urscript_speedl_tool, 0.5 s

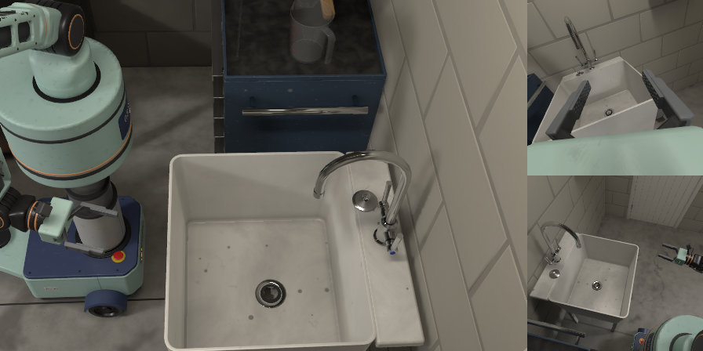R -284 1213 707, 98 8 -19, -20 6 -98, 80. Camera 1738, 4 81 58, 100 -4 0

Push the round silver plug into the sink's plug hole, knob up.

speedl(in_tool([-0.034, -0.131, 0.186, 0.03, -0.46, -0.06]), a=5)
rq_move(0)
